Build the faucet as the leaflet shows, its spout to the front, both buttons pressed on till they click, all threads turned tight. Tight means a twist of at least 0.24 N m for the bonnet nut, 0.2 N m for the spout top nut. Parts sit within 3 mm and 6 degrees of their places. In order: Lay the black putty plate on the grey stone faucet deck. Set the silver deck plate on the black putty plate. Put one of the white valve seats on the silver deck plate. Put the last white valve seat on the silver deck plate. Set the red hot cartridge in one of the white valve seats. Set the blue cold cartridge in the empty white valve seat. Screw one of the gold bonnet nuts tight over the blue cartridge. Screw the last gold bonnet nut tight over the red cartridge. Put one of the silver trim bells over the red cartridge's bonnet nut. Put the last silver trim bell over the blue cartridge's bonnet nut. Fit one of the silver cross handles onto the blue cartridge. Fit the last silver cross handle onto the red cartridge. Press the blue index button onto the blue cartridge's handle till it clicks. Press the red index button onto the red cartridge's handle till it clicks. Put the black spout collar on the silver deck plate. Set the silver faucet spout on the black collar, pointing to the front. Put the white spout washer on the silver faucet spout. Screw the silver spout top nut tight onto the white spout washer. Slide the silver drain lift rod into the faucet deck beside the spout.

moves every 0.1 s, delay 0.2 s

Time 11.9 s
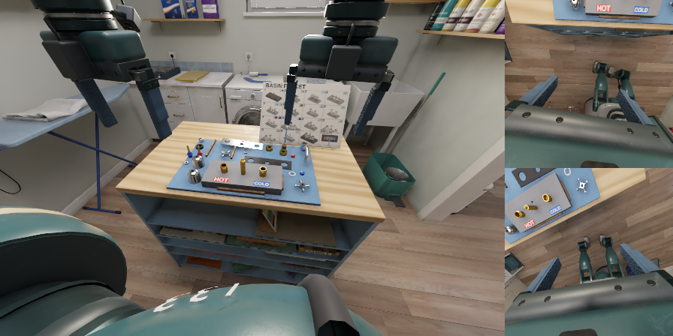C541 R533535319500600500594500467110e586494268 L452534313500600500594500466110e392489269

hold
B504500495
B516499483
B530498468
B543498454
B552497445
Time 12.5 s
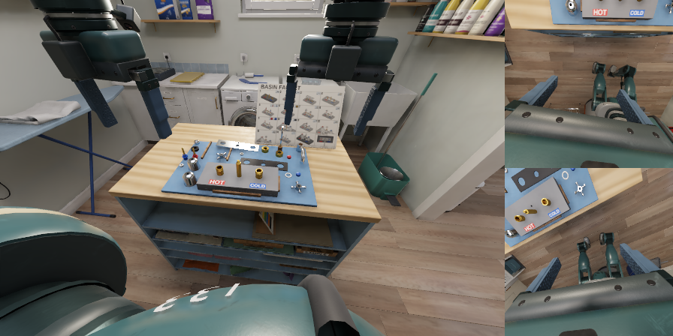C541 R533535319501600500594499467110e586494269 L452534313500600500594500466110e391489267

B556496441
B555496441
B550496447
B541497457
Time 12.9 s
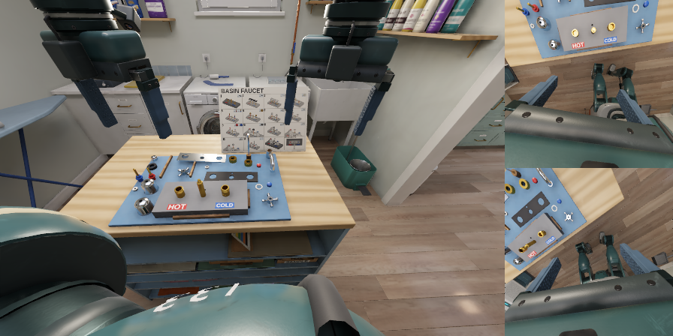C541 R533535319500600500594500466110e584494267 L452534313500600500594500466110e390489263

B527498471
B511499486
hold
hold
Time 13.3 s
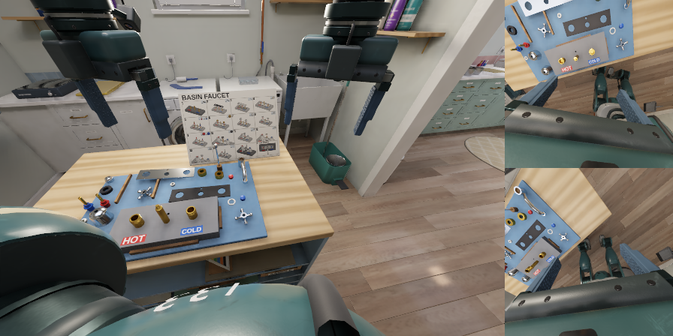C541 R533536319500600499594500466110e585494267 L452534313500600499594500466110e391488267

hold
hold
hold
hold
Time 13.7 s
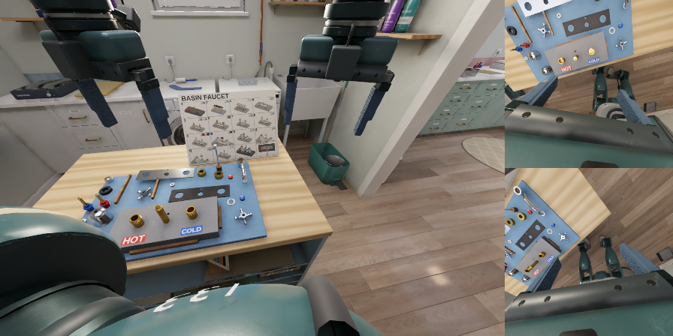C541 R533535319500600500594500467110e586494268 L452534313500600500594500466110e392489269

hold
L499500501500499500500
L495501503500496499500
L489502506501492498500
L482503509502488497500
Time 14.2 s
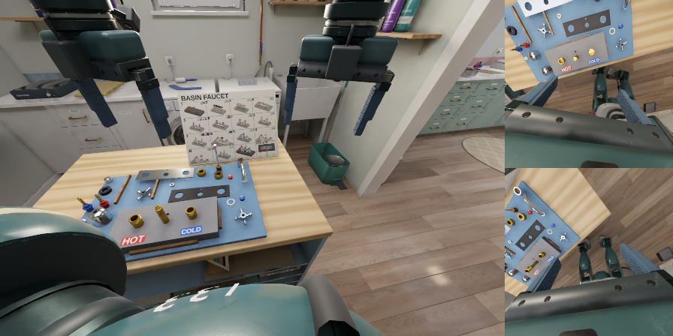C541 R533535319500600500594500467110e586494268 L451534314500600500595500467110e392489269

L477505512502484496500e482523498
L473509515501480494500e479530500
L471515517499477494500e478535501
L471520517498475494500e480539504
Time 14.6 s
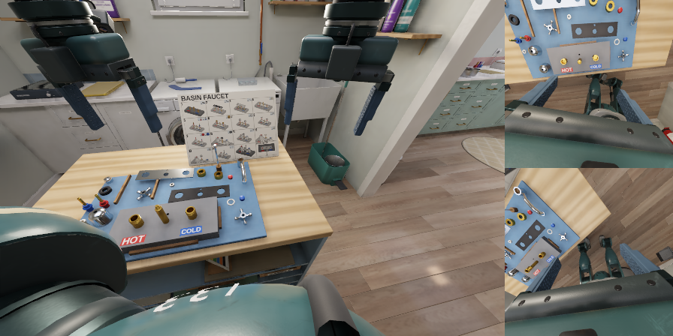C541 R533535319500600500594500467110e586494268 L443536318506600503599495488110e386495268

L473526518497474494500e482545507
L478532519496474494500e486548511
L486537520494475495500e491549517
L495540521493477497500e496549522
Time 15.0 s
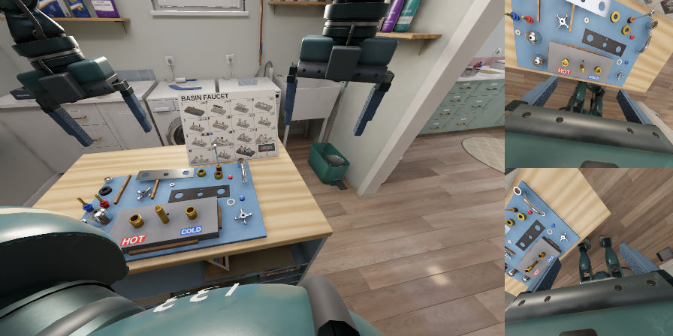C541 R533535319500600500594500467110e587494268 L431546326515599503595485526110e377513270

L504541521493479499500e504545529
Re500501500 L513540521493481501500e510544532
L520537521493483502500e516538536
L527531520495485504500e522532538
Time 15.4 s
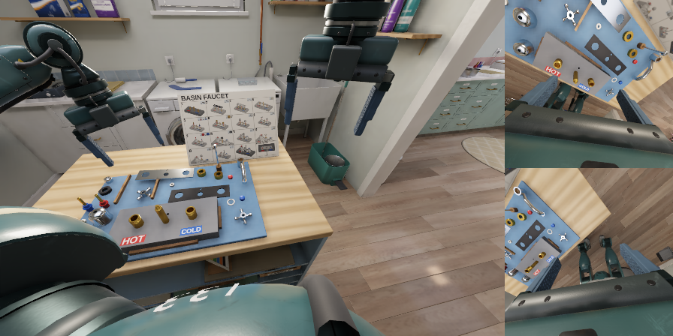C541 R533535319500600500594500467110e586494268 L430564335519598498580485558110e376534279

L531527518497488506500e523524535
L532521517499490507500e525517533
L530515515500491508500e525511530
L527511512501493507500e523507525
